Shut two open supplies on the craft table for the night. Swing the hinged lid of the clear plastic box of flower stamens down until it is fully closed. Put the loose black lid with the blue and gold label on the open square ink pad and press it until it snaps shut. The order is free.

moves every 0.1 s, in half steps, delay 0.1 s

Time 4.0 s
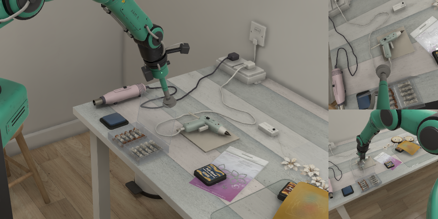C531 R510709608525593528535518408040e452593545

hold
hold
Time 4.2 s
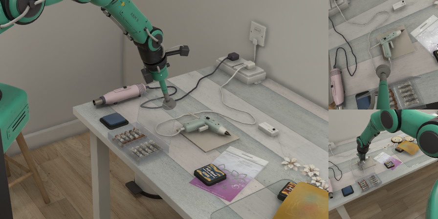C531 R510710608525593528535518408040e452595545

hold
hold
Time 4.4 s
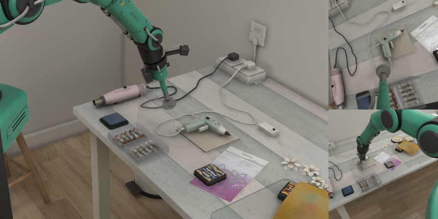C531 R510710608525593528535518408040e452595544

R485492486
R469484474
R457482467
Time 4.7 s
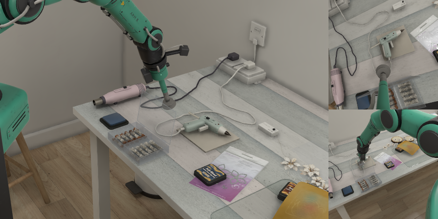C531 R509710607525593528535518408040e451593544

R452490462
R446500460502500500500
